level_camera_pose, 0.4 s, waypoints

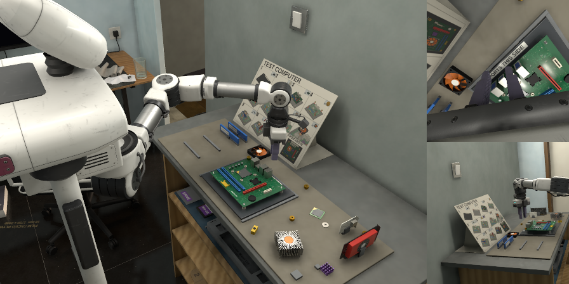R 205 725 1029, 0 100 0, -4 0 -100, 26. Base. Camera 827, 0 55 84, 100 0 0
R551681507500600500496500400026 B500500500

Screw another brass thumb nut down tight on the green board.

R572685493500600500496500400026
